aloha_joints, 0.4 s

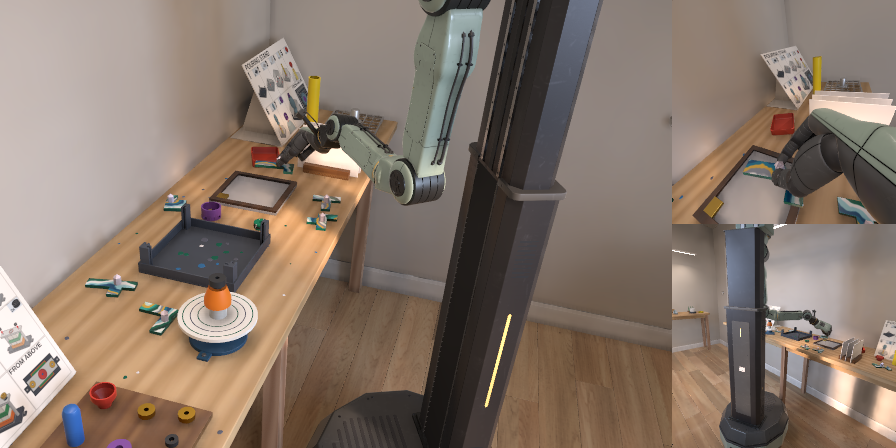R joints 73 -2 96 12 -42 42, 321 -510 923, 66 -17 -73, -26 -97 -1, 2, tips 19 40 148, 21 69 150, 8 53 77, -13 51 68. Torso joints 785. Base. Camera 516 1171 1678, -19 -85 -49, -98 17 8
[1.271, -0.038, 1.683, 0.214, -0.727, 0.738, 0.02, 0.019, 0.040, 0.148, 0.021, 0.069, 0.150, 0.008, 0.053, 0.077, -0.013, 0.051, 0.068, 0.785, 0.000, 0.000, 0.000]

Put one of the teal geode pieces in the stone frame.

[1.207, 0.079, 1.434, -0.126, -0.577, 1.141, 0.00, 0.021, 0.048, 0.147, 0.022, 0.062, 0.148, 0.008, 0.053, 0.076, -0.013, 0.051, 0.068, 0.785, 0.000, 0.000, 0.000]
